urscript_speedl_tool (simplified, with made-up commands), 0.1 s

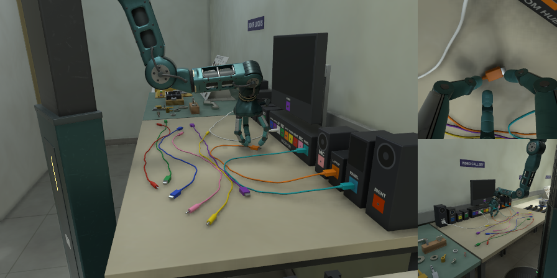R 130 330 999, 6 100 -2, 9 -3 -100, 33, tips 0 -18 152, 35 20 152, -14 8 152. Base. Camera 1210, -1 30 95, 100 3 0

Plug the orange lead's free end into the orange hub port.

speedl(in_tool([0.005, -0.009, 0.000, 0.01, -0.04, 0.17]), a=5)
rq_move(199)
set_thumb([0.000, 0.000, 0.000])
set_index([0.000, 0.000, 0.000])
set_middle([0.000, 0.000, 0.000])
set_base([0.000, 0.000, 0.00])
